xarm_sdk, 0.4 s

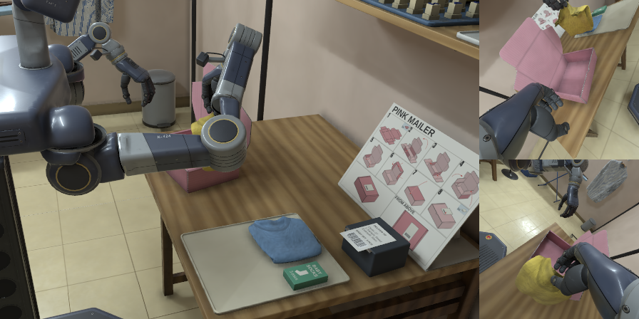R 461 43 1054, 0 -7 -100, -22 97 -7, 13, tips 16 34 124, 21 62 125, 5 62 125, -12 63 121, -27 59 109. L 313 378 959, -1 0 -100, -85 53 0, 35, tips 15 -22 124, 21 -71 125, 4 -72 125, -12 -72 122, -28 -74 109. Base. Camera 47 -1132 1596, 34 81 -49, 93 -36 5
right.set_servo_cartesian([460.9, 43.0, 1054.1, -176.2, -0.6, -167.2])
right.set_gripper_position(117)
right.move_thumb(16.3, 33.8, 124.1)
right.move_index(20.7, 62.2, 125.3)
right.move_middle(4.5, 61.9, 124.6)
right.move_ring(-12.1, 62.6, 121.2)
right.move_little(-27.5, 58.6, 109.0)
left.set_servo_cartesian([312.5, 377.6, 959.3, 179.8, -0.4, -122.1])
left.set_gripper_position(311)
left.move_thumb(15.0, -21.5, 124.4)
left.move_index(21.0, -71.4, 125.0)
left.move_middle(3.9, -71.8, 125.0)
left.move_ring(-12.3, -71.7, 121.8)
left.move_little(-27.5, -74.2, 109.3)
base.move(0.0, 0.0, 0.0)

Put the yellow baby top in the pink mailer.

right.set_servo_cartesian([463.0, 133.2, 1053.5, -178.6, 0.0, -167.2])
right.set_gripper_position(0)
right.move_thumb(19.9, 73.0, 102.7)
right.move_index(20.0, 40.0, 116.1)
right.move_middle(4.7, 50.7, 120.1)
right.move_ring(-11.7, 59.1, 120.2)
right.move_little(-27.6, 58.7, 109.1)
left.set_servo_cartesian([312.5, 377.7, 959.1, 179.9, -0.3, -122.1])
left.set_gripper_position(309)
left.move_thumb(14.9, -21.6, 124.3)
left.move_index(20.8, -71.8, 125.2)
left.move_ring(-12.8, -71.5, 121.6)
left.move_little(-27.5, -74.1, 109.3)
base.move(0.0, 0.1, 0.0)
